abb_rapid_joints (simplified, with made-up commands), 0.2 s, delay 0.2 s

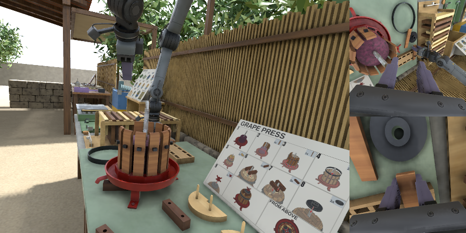R joints 17 35 -100 39 -11 -2 -96, 175 -422 38, 0 0 -100, 25 -97 0, 33. L joints 46 45 -92 116 -33 -18 -44, 290 10 411, 0 -64 -77, 1 -77 64, 40. Torso joints 787. Base. Camera 228 695 396, -15 -97 -18, -99 14 9
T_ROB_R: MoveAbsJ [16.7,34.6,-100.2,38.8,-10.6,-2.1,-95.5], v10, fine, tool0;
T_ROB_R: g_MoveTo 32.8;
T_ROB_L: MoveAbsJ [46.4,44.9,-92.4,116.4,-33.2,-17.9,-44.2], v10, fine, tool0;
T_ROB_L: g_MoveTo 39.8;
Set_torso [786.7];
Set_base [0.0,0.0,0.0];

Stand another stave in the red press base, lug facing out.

T_ROB_R: MoveAbsJ [18.7,46.0,-97.3,58.9,-13.4,-8.5,-90.7], v500, fine, tool0;
T_ROB_R: g_MoveTo 22.8;
T_ROB_L: MoveAbsJ [44.1,39.6,-93.3,110.4,-30.6,-18.5,-47.3], v150, fine, tool0;
